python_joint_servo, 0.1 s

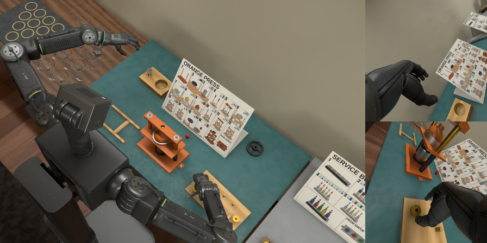R joints 58 73 -102 114 64 -19 -6, 402 -246 59, -1 0 -100, 60 80 0, 28, tips 13 11 104, 13 67 105, 5 36 62, -8 34 56, -18 33 50. L joints 119 83 -117 109 112 -29 -22, 560 312 376, 35 -25 -90, -74 52 -43, 48, tips 12 -9 105, 17 -70 106, 3 -70 106, -11 -70 102, -23 -72 92. Torso joints 799. Base. Camera -141 -567 1622, 41 32 -85, 68 -73 5
right.servo_j([1.019, 1.280, -1.784, 1.983, 1.126, -0.327, -0.104])
right.gripper.move(0.028)
right.move_thumb(0.013, 0.011, 0.104)
right.move_index(0.013, 0.067, 0.105)
right.move_middle(0.005, 0.036, 0.062)
right.move_ring(-0.008, 0.034, 0.056)
right.move_little(-0.018, 0.033, 0.050)
left.servo_j([2.072, 1.449, -2.046, 1.897, 1.963, -0.498, -0.384])
left.gripper.move(0.048)
left.move_thumb(0.012, -0.009, 0.105)
left.move_index(0.017, -0.070, 0.106)
left.move_middle(0.003, -0.070, 0.106)
left.move_ring(-0.011, -0.070, 0.102)
left.move_little(-0.023, -0.072, 0.092)
torso.move(0.799)
base.move(0.000, 0.000, 0.000)

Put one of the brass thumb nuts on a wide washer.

right.servo_j([0.960, 1.252, -1.767, 1.944, 1.041, -0.289, -0.045])
right.gripper.move(0.027)
right.move_index(0.013, 0.066, 0.105)
right.move_middle(0.005, 0.036, 0.063)
left.servo_j([2.072, 1.449, -2.046, 1.896, 1.961, -0.498, -0.383])
left.move_thumb(0.013, -0.009, 0.105)
left.move_middle(0.003, -0.071, 0.106)
